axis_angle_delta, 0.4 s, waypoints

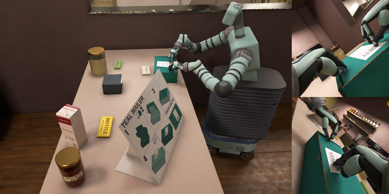R 575 68 95, 20 34 -92, 45 80 39, 0, tips 12 39 99, 21 41 105, 3 40 104. L 561 197 95, 55 -29 -78, -81 6 -59, 0, tips 12 -38 104, 18 -43 106, 4 -42 105. Base. Camera 457 1556 851, 17 -79 -59, -98 -20 -1

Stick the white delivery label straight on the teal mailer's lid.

right position: -0.6 4.4 -0.2; rotation: -0.30 0.86 0.41 0.5; gripper: 0.0; thumb: -0.4 -0.3 0.1; index: 0.0 0.3 0.1; middle: 0.0 0.0 0.0
left position: 0.2 0.0 -0.6; rotation: -0.49 0.87 0.04 0.5; thumb: 0.2 -0.4 -0.1; index: -0.1 0.6 -0.2; middle: 0.0 0.4 -0.1
base: 0.0 0.0 0.0
